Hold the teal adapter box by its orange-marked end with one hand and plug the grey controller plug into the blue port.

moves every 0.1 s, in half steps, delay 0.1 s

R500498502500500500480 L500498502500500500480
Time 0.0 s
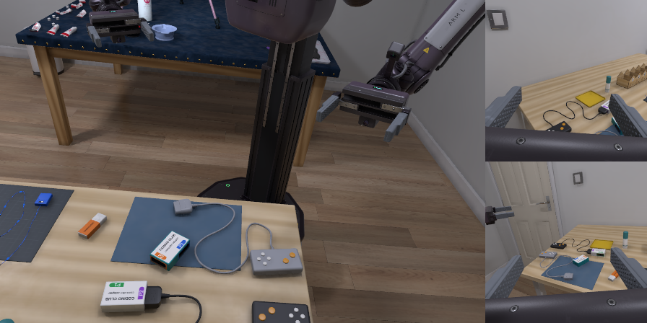C537 R440570455548507413412505452110e419538589 L554571379442507419420511559110e634504446

R502500498502502498500 L490506500502500500500
R504504494506506494500 L474520497504500500500
R503508486512508491500 L456536492508500502500
R505512480515512487500 L437548489514500501500
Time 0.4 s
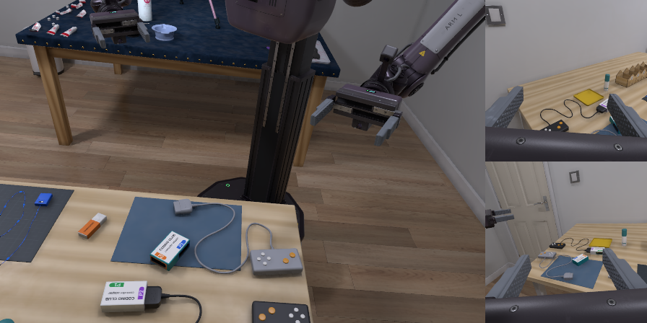C537 R440572453545509411411511456090e419541588 L549575378442510419420509559092e634510443

R505512476517514485500 L425556487516498499500
R505514474519516485500 L419560488516498499500
R505514474519516483500 L419560488516500501500
R507516474519516483500 L419562488518500499500
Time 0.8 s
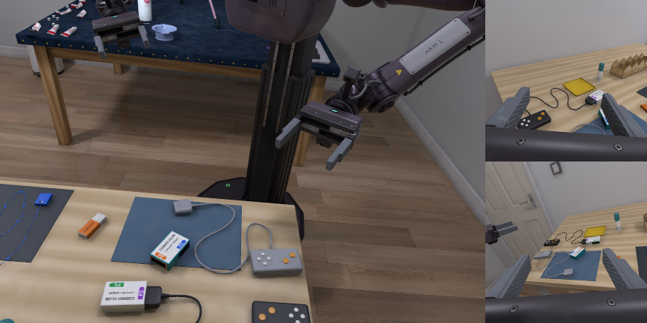C537 R441575446537517408409527469090e420549586 L531588374442519421419501559090e631529434

R507516474519516483500 L417562488518498497500
R507516476521516483500 L417562490520496495500
R505518476521518483500 L418560492522494489500
R505518476521520483500 L416558492523492485500
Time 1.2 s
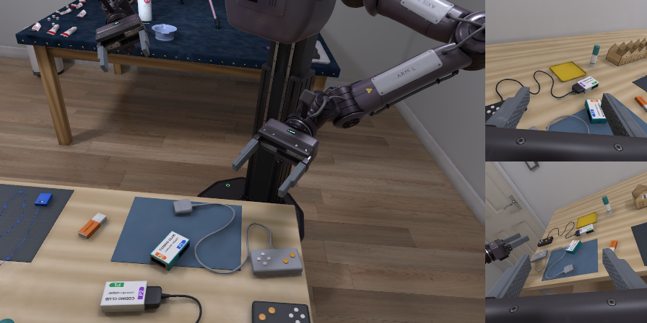C537 R442579440528527408411543486090e420557580 L513602371446533423417497556090e621547427

R505518476521520483500 L416560492523490483500
R505518476521518483500 L418560494523490483500
R505518476523518483500 L420556496523492485500
R507518478521518483500 L424552495523492485500
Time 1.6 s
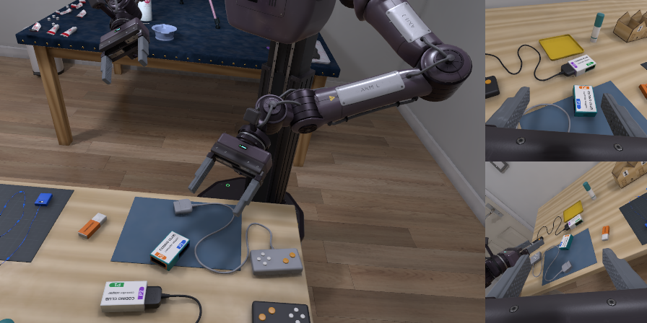C537 R443583434519539410417555507090e420565571 L494616369457552427413498550090e604562421

R507514482517516487500 L436546497519492485500
R503510488514512489500 L452534498516494489500
R504504494508506494500 L472522501510498494500
R504502500504502498500 L490508502
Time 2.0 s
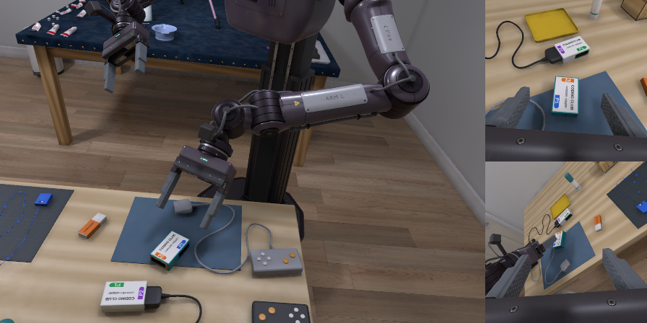C537 R444586430515547413423561520090e420569564 L482624368465564432411500546090e590571421

hold
hold
hold
hold
L500514494500500500472
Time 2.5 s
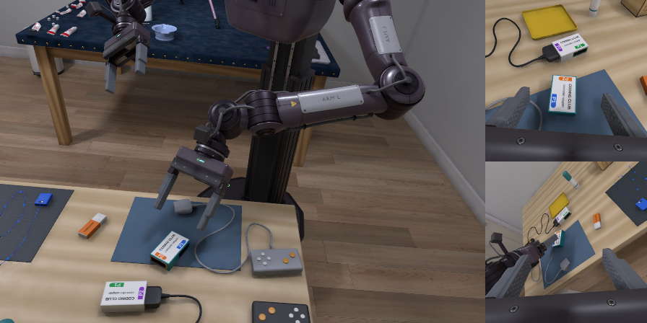C537 R444586431514548413423561521090e420569564 L482624368465564432411500546090e589571421

L497530486
L493542482
L493548480500500500500
L495544486
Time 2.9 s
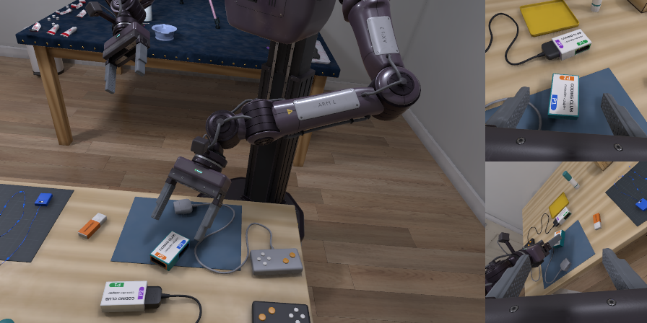C537 R444586431514548413423561521090e420569564 L481632365465564432411500546088e585573420

L498538492
L500526498500500500500
L502516500
L502508502
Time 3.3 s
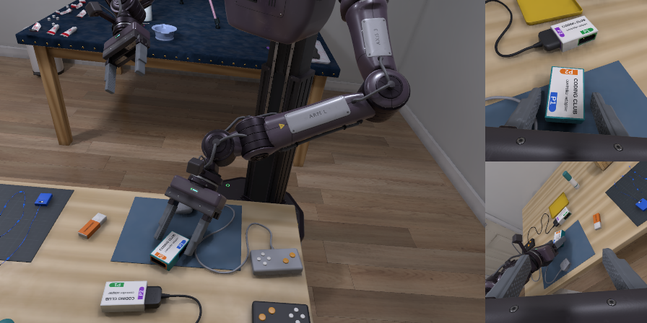C537 R444586431514548413423561521090e420569564 L480639362465564432411500546062e583574421

hold
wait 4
L502496504
hold
L502498502
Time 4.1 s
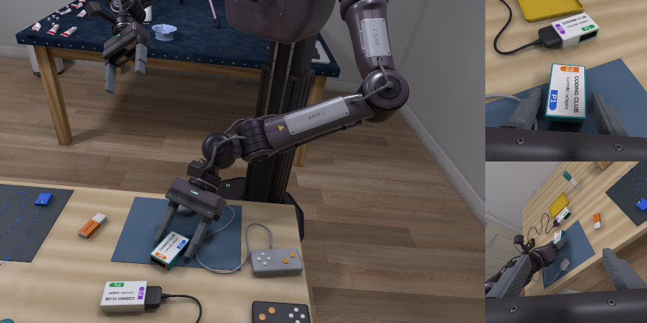C537 R444586431514548413423561521090e420569564 L480640363465564432411500546062e583574421

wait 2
L500498502500500500460
L500498502500500500460
L502498500500500500460
L502498500
hold
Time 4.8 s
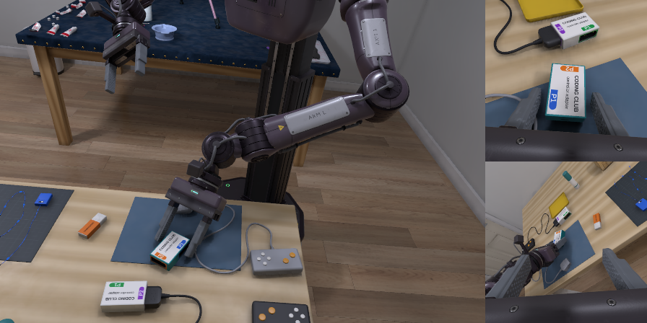C537 R444586431514548413423561521090e420569564 L480640363465565432411500546052e583574421

L500498502500500500460
L502498502500500500490
L502498502500500500490
L502498502500500500490
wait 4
R502498502500500500490 L500480502
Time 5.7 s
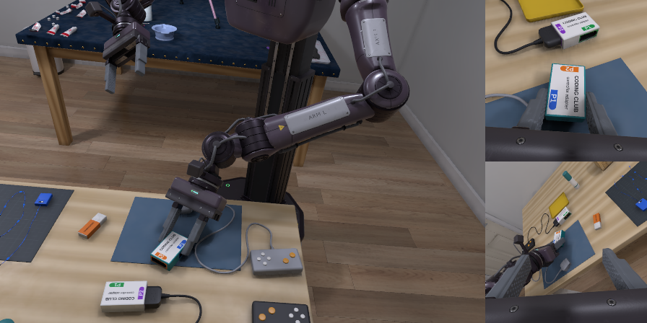C537 R444586431514548413423561521090e420569564 L480640363465565432411500546045e583574421

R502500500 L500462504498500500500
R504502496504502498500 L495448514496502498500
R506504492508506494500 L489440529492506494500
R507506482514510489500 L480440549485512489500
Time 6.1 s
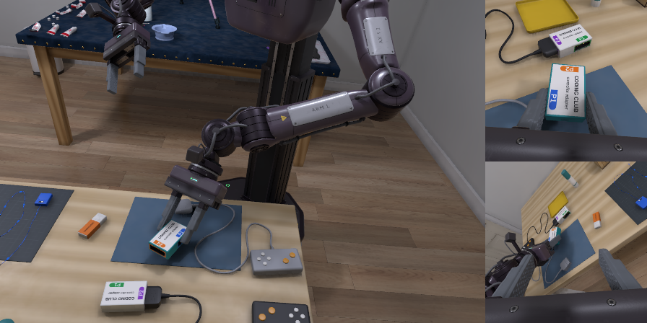C537 R444587429514550414425562524080e420570561 L479629366465563431412503548045e585572420

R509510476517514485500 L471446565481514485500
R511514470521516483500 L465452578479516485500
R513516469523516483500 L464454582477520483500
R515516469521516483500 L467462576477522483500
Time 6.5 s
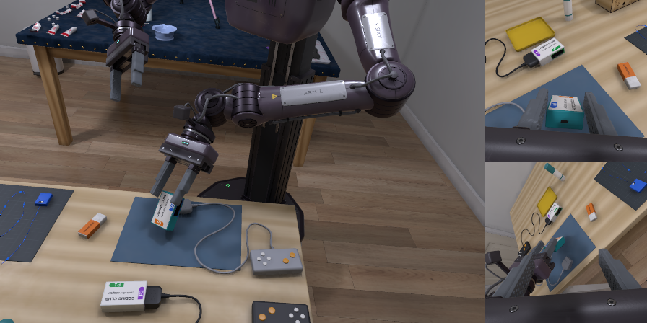C537 R446590423512561421437566541080e420573546 L472619382463556426421522557035e580566415

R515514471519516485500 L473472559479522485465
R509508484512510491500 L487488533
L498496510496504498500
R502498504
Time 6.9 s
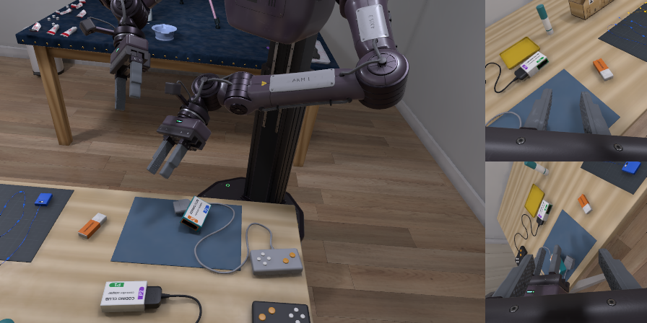C537 R448592418510567426445566552080e422573537 L468615390459552425428533562035e575561412

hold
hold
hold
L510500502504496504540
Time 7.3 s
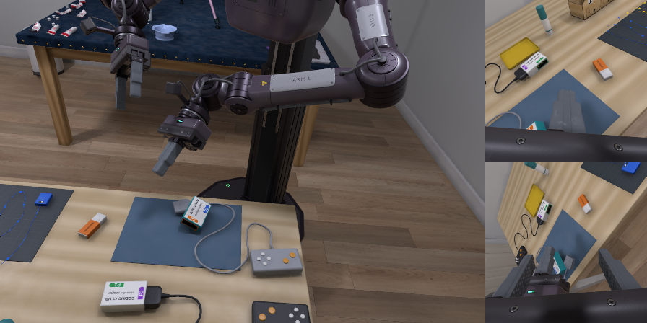C537 R448592419510567426445566552080e422573537 L468615390459552425429533562000e576561412

L518502501508492510540
L526506503513490513540
L532506501515486517540
L538508502517484519540
